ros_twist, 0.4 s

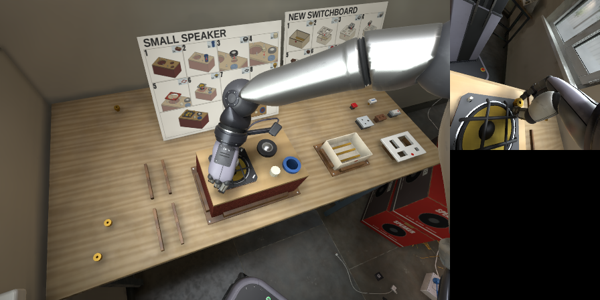R 431 -201 145, 1 0 -100, -31 95 -1, 9, tips 13 25 104, 13 54 105, 5 38 53, -8 36 47. Base. Camera 346 -8 630, 23 -47 -85, -82 -57 9

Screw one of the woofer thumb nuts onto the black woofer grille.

twist: {linear: {x: 0.002, y: 0.002, z: 0.000}, angular: {x: 0.01, y: 0.02, z: 1.29}}
gripper: {position: 0.010}
thumb: {thumb_x: 0.000, thumb_y: -0.004, thumb_z: 0.000}
index: {index_x: 0.000, index_y: 0.000, index_z: 0.000}
middle: {middle_x: 0.000, middle_y: 0.000, middle_z: 0.000}
ring: {ring_x: 0.000, ring_y: 0.000, ring_z: 0.000}
cmd_vel: {linear: {x: 0.000, y: 0.000}, angular: {z: 0.000}}
